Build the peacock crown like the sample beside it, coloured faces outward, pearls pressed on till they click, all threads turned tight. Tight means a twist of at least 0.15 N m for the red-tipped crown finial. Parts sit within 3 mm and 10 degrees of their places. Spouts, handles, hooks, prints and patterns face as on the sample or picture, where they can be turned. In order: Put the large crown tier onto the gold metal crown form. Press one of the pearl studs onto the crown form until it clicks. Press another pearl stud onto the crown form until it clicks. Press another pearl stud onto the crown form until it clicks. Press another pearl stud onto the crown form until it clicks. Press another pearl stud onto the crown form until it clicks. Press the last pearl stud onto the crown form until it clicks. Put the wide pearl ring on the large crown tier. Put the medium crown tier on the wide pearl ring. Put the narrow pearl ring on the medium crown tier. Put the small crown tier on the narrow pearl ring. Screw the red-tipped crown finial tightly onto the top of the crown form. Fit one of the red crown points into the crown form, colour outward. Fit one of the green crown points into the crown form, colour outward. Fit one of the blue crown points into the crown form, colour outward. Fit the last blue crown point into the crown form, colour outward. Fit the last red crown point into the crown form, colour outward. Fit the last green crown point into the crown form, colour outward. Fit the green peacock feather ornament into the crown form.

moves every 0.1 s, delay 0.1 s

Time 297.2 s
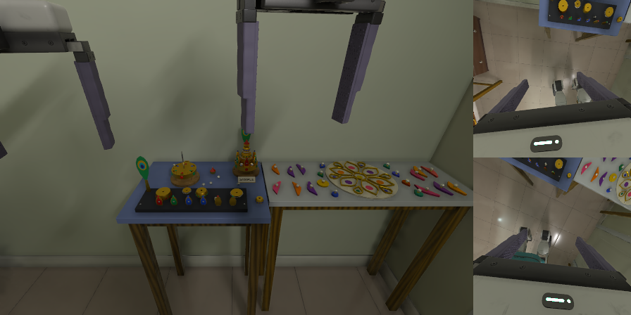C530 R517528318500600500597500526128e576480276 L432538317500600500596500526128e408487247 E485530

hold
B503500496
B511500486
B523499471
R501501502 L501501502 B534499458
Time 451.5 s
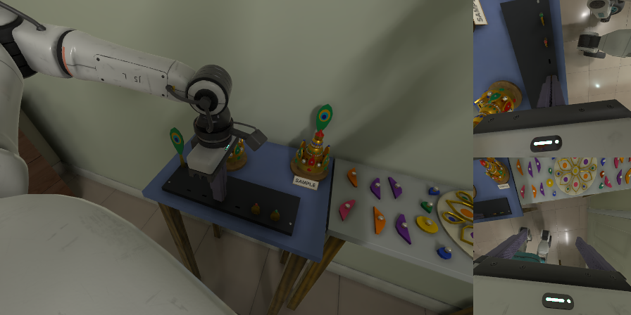C543 R583523266500600500579500438128e585475193 L487606326500600500463500407002e413522329 E538543

L500482501500501500500
L500471505500506500500
L500464510499513501500
L499468520499525501500
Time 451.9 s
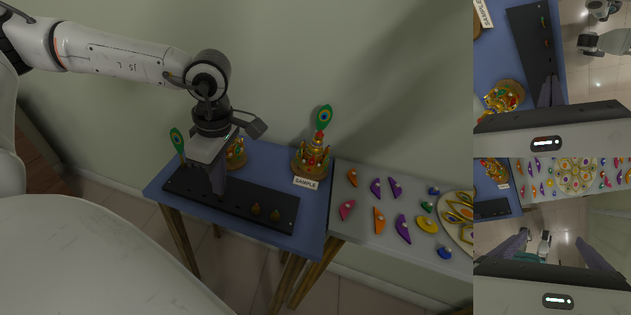C543 R583523266500600500579500438128e585475193 L487598327500600501459501409002e412520328 E538543

L499478529500536500500
L499483533500540500500
L499483534501541500500e504496501
L500483533501541500500e505494501
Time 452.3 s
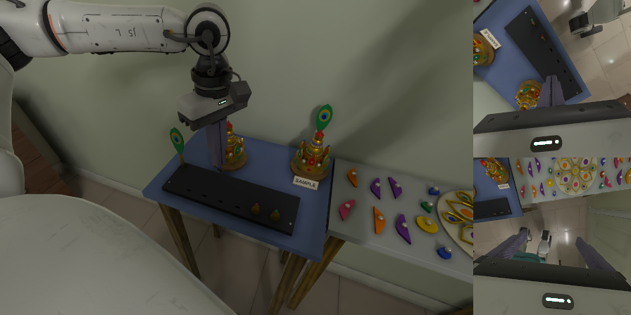C543 R583523266500600500579500438128e585475193 L486586339500600499421499438002e412519327 E538543

L499483533501541500500e507496502
L499483533501541500500e508497503
L499482533501541500500e510495503
L499482533501541500500
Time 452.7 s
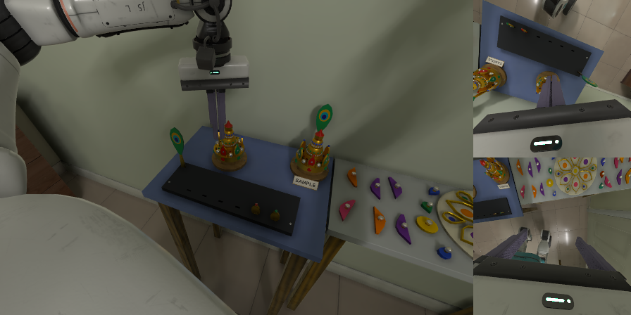C543 R583523266500600500579500438128e585475193 L486579353500600499400500496002e415517328 E538543

L500484533501541500500
L499488533501541500500
L499496532501540500500
L499518524501530500500
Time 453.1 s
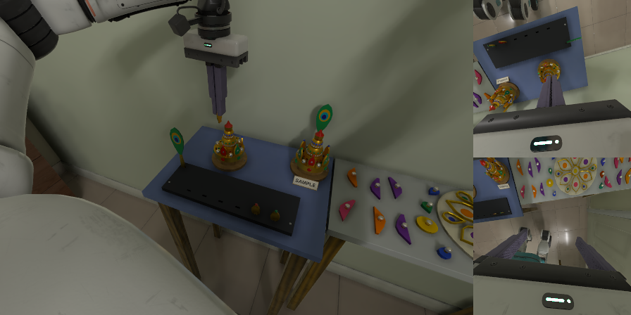C543 R583523266500600500579500438128e585475193 L485572368500600500417500555002e421516330 E538543

L500539514501518500500
L500545507500508500500e498514503
L500541502e496511501
L500529500
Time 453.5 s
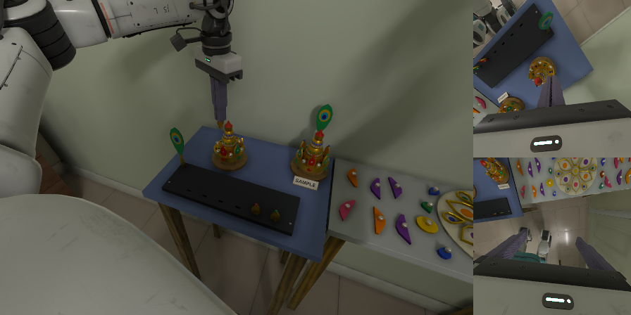C543 R583523266500600500579500438128e585475193 L485585375500600500438500578002e424521333 E538543

L500517499
L500508499
hold
hold
